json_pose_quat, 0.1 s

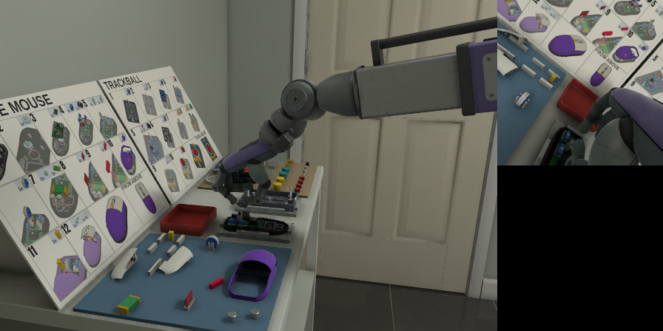R 746 42 52, 0 -1 -100, 97 22 0, 0, tips 18 35 104, 19 61 104, 7 33 79, -8 29 70, -18 31 61. Base. Camera 338 726 371, 48 -83 -29, -87 -50 1
{"arm": {"position": [0.746, 0.042, 0.052], "rotation": [0.001, 0.623, 0.782, -0.003], "gripper": 0.000, "thumb": [0.018, 0.035, 0.104], "index": [0.019, 0.061, 0.104], "middle": [0.007, 0.033, 0.079], "ring": [-0.008, 0.029, 0.070], "little": [-0.018, 0.031, 0.061]}, "base": [0.000, 0.000, 0.000]}

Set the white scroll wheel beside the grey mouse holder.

{"arm": {"position": [0.746, 0.086, 0.053], "rotation": [0.002, 0.627, 0.779, 0.001], "middle": [0.006, 0.035, 0.086], "ring": [-0.008, 0.031, 0.077], "little": [-0.018, 0.032, 0.070]}}
